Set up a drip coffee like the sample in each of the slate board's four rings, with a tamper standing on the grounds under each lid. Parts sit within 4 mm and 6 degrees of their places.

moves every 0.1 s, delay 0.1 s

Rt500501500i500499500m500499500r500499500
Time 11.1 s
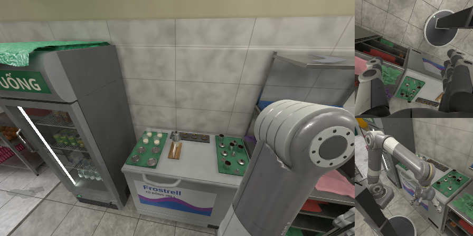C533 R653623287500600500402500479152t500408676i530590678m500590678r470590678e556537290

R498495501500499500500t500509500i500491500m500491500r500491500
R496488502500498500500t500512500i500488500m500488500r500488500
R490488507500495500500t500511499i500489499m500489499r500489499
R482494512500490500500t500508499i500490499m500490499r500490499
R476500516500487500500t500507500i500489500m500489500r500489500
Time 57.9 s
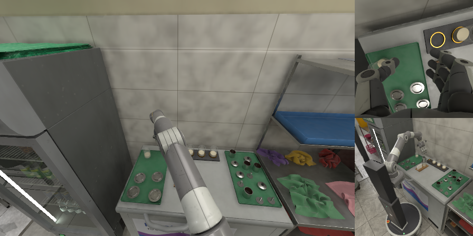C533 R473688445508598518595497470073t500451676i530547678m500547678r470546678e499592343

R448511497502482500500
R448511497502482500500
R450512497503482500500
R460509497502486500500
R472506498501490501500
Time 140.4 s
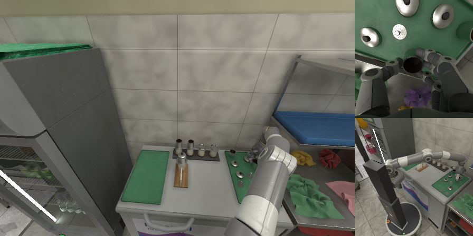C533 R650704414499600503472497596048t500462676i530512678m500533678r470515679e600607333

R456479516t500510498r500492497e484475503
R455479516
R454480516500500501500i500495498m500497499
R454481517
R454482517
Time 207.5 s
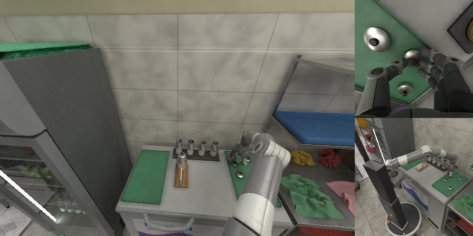C533 R621716423495600507448491585027t500474676i530524678m500524678r470524678e594602336

Rt500505500i500497500m500497500r500496500
Rt500511500i500489500m500489500r500489500
Rt500502499i500500501m500500501r500499500
Rt500504498i500498499m500498499r500498499
Rt500506497i500500499m500497498r500500499
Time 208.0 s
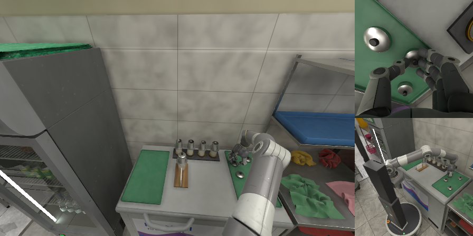C533 R621716423495600508448491585020t500478676i530520678m500521679r470519678e594601336

Rt500508498i500496499m500495499r500496499
Rm500495499
hold
hold
Ri500499500r500499500
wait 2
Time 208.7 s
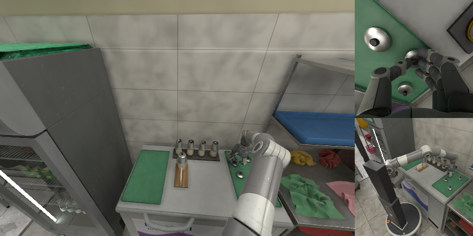C533 R621716423495600508448491585013t500484674i530516677m500520678r470515677e594601336

R500501500t500503499m500495499
hold
R500500500
Ri500499500
R501499500r500499500
R501496500
R501492500
R500488500t500503499
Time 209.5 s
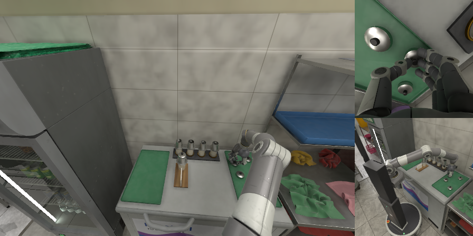C533 R621715423495600508448491585012t500484674i530515677m500519678r470515677e594601336

R499488500
R499492500
hold
hold
hold
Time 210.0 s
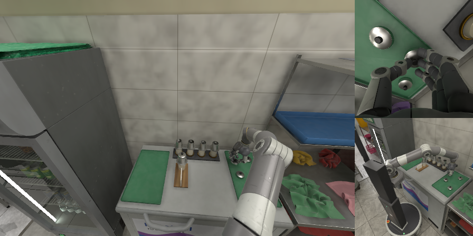C533 R621711423495600508448491585012t500484674i530515677m500519678r470514677e594598335

hold
R495493500
R488485499
R477477499
R468471499e490472493
R462467500e486469493
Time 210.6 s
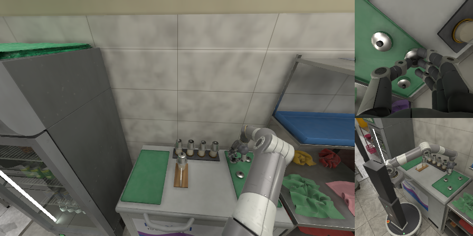C533 R615705423495600508448491585012t500484674i530515677m500519678r470514677e591592334

R461466500
R458465502
R457466503
R455470504
R453474506
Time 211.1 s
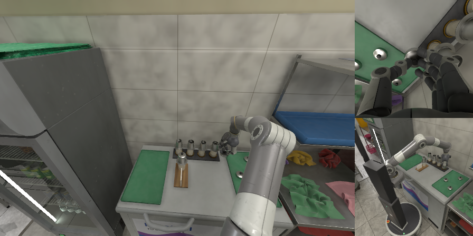C533 R593686424496600508448491585012t500484674i530515677m500519678r470514677e581575330

R451478509
R449481510
R448484512
R449486514500500501500
R449491516
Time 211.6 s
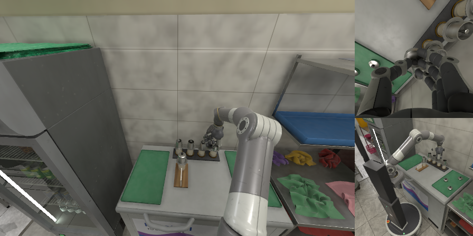C533 R565674428496600508448491585012t500484674i530515677m500519678r470514677e568568331

R449495518e479509515
R450497521e478513517
R451498523e475516519
R451499524e472520520
R452501525e471525520
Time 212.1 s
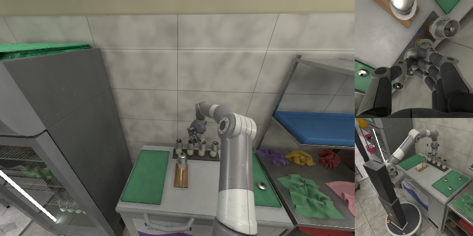C533 R537671439495600507448491585012t500484674i530515677m500519678r470514677e554574340

R456502525e471528520
R462502524e472530518
R471501519
R481501512
R491500506
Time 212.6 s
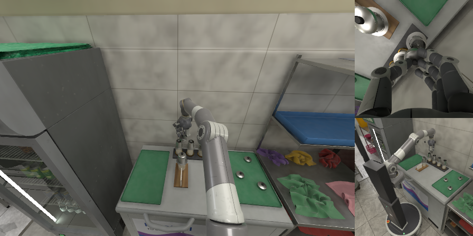C533 R515672451495600507448491585012t500484674i530515677m500519678r470514677e538589350

hold
hold
hold
hold
Rm500495499
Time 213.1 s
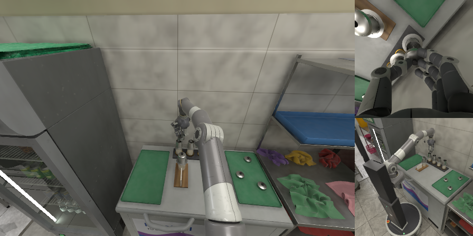C533 R512672453495600508448491585012t500484674i530515677m500519678r470514677e536592351

R501500501
R502500501
Rt500504499
hold
R500499500m500495498
Ri500499500r500499500
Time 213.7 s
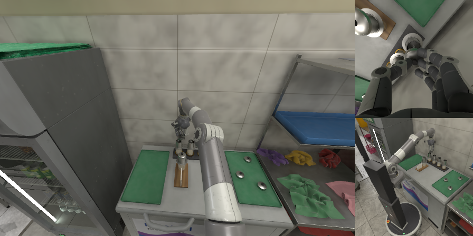C533 R513672453495600508448491585012t500484674i530515677m500519679r470514677e536592352

R496501497500500499500
R488504493500500498500
R486508492500500498500
R491513495m500494498
R497515498500500499500
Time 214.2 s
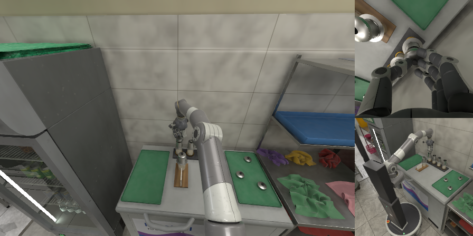C533 R509675451497600508448492585012t500484674i530514677m500519679r470513677e535590351

R499513500
R499508500
R500503500
R500501499
hold
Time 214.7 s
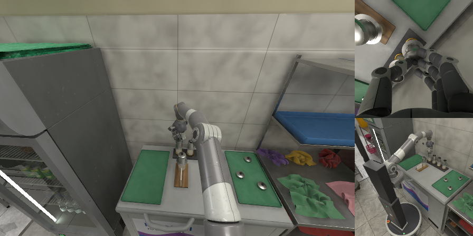C533 R508679450498600508448492585012t500485674i530514677m500519679r470513677e534591351

R499501500
hold
Rt500502499m500497499
R500501500t500501500m500499500
Rt500498500i500502500m500501500r500502500
Rt500497500i500503500m500503500r500503500
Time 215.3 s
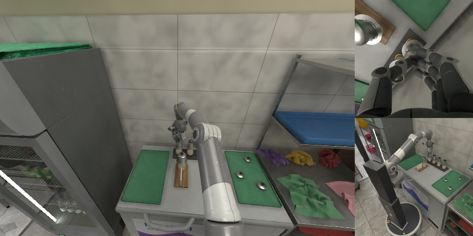C533 R508680450498600508448492585012t500485674i530514677m500520679r470513677e534591351

Rt500495500i500505500m500504499r500505500
Rt500492500i500507500m500506499r500508500
Rt500491501i500507501m500504500r500508501
R501499500m500501500
Rt500496501
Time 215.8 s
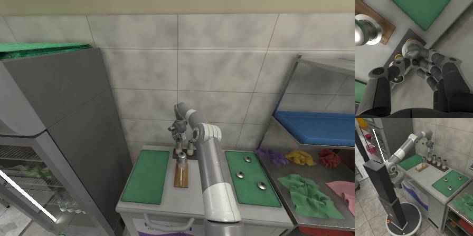C533 R508680450498600508448492585025t500478674i530521677m500526678r470521677e534591351

Rt500498501
R501495500i500501500m500499500r500501500
R503486499
R510481495
R520484490
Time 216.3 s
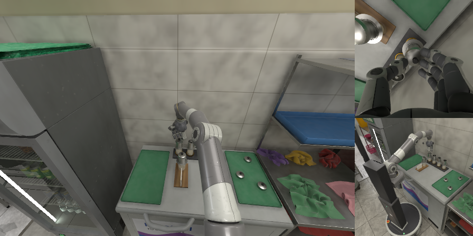C533 R509677450498600508448492585028t500473676i530524678m500525678r470524678e535590350

R532491485
R542497481499500501500
R546501478
R547505477e533480483
R547507478
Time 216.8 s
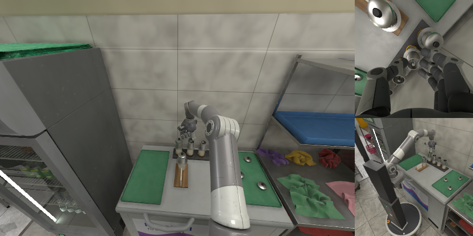C533 R527673442497600508448492585028t500473676i530524678m500525678r470524678e547577343

R548508478
R547508478
R547509478500500501500
R547512478
R547515478
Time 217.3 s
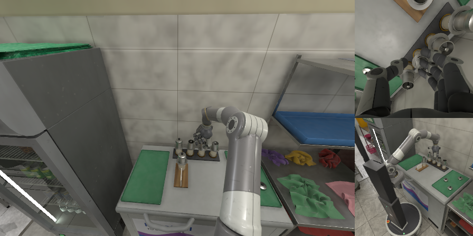C533 R554678430496600508448491585028t500473676i530524678m500525678r470524678e563569334

R545518479
R544519479
R544520479
R545520479
R545520480
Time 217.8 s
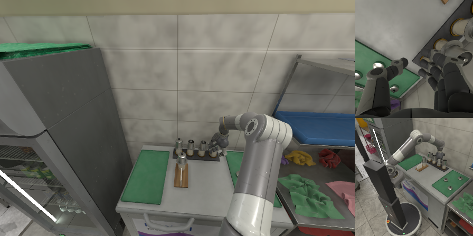C533 R579688418496600508448491585028t500473676i530524678m500525678r470524678e576568328

R544520479
R544521479e527511489
R544521480500500501500e527513489
R544521480e524513491
R542521480e523513491
